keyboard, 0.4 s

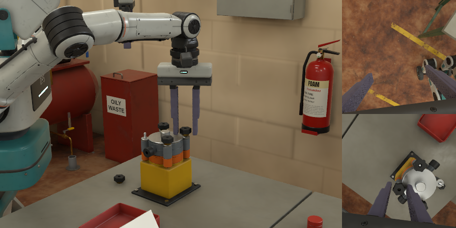R 30 408 1173, 0 100 0, -99 0 13, 36. L -153 277 1742, 0 100 0, 1 0 -100, 128. Camera 572, 0 30 95, 100 2 0

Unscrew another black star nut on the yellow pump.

R> e8 x36
